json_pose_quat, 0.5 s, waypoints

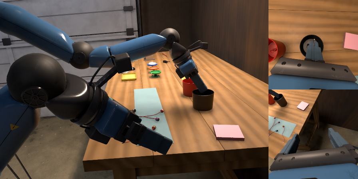R 530 -233 152, 71 30 -64, 39 -92 0, 94. L 805 157 81, 51 -16 -84, -30 -95 0, 3. Camera 477 -613 377, 9 94 -33, 99 -12 -8
{"right": {"position": [0.530, -0.233, 0.152], "rotation": [0.083, -0.888, -0.181, -0.414], "gripper": 0.094}, "left": {"position": [0.805, 0.157, 0.081], "rotation": [0.043, 0.949, -0.145, 0.276], "gripper": 0.003}}

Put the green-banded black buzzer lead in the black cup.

{"right": {"position": [0.529, -0.232, 0.152]}, "left": {"position": [0.811, 0.157, 0.037], "rotation": [0.036, 0.963, -0.147, 0.223], "gripper": 0.013}}
